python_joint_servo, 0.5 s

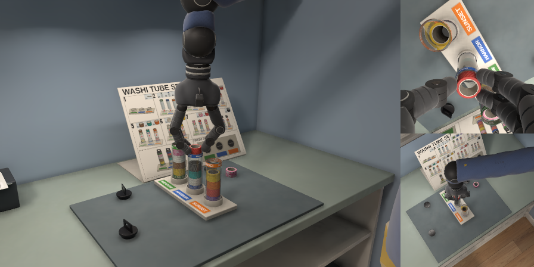R joints 96 23 -115 92 -67 -1 97, 825 -83 155, 9 -2 -100, 46 89 2, 25, tips 0 -25 177, 15 21 178, -15 24 178. Torso joints 852. Base. Camera 80 304 442, 84 -45 -29, -47 -88 1
arm.servo_j([1.677, 0.395, -2.010, 1.608, -1.161, -0.014, 1.692])
arm.gripper.move(0.025)
arm.move_thumb(0.000, -0.025, 0.177)
arm.move_index(0.015, 0.021, 0.178)
arm.move_middle(-0.015, 0.024, 0.178)
torso.move(0.852)
base.move(0.000, 0.000, 0.000)

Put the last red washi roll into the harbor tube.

arm.servo_j([1.677, 0.394, -2.010, 1.605, -1.161, -0.014, 1.691])
arm.gripper.move(0.042)
arm.move_thumb(0.000, -0.033, 0.177)
arm.move_index(0.015, 0.032, 0.178)
arm.move_middle(-0.015, 0.032, 0.179)
